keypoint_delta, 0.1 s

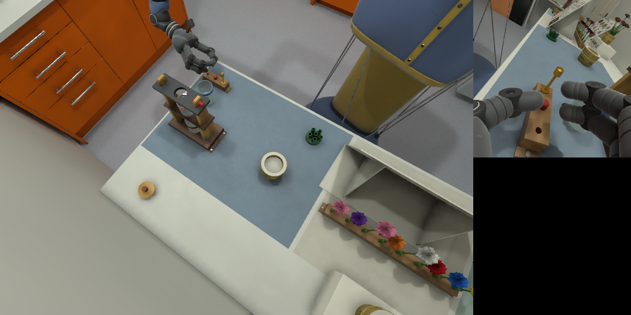R -129 704 617, 71 30 -63, -48 -45 -76, 18, tips 0 -21 158, 15 19 160, -15 20 160. Base. Camera 782, -4 94 33, 100 4 0

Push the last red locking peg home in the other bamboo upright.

R500500500497498496502502503t500500500i500500500m500500500 B500500500
